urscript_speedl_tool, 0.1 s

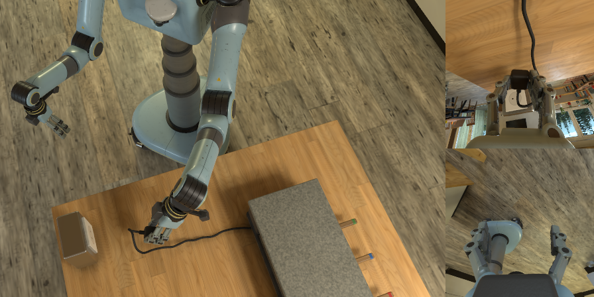R -601 1425 791, 2 100 4, -90 0 44, 104. L -179 1209 344, -49 85 -19, 9 -17 -98, 35. Camera 2192, 1 90 45, 100 -1 0

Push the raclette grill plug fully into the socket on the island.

speedl(in_tool([0.000, 0.000, 0.000, 0.00, 0.00, 0.00]), a=5) # right
rq_move(0) # right
speedl(in_tool([-0.007, -0.007, -0.004, 0.08, -0.37, -1.39]), a=5) # left
rq_move(254) # left
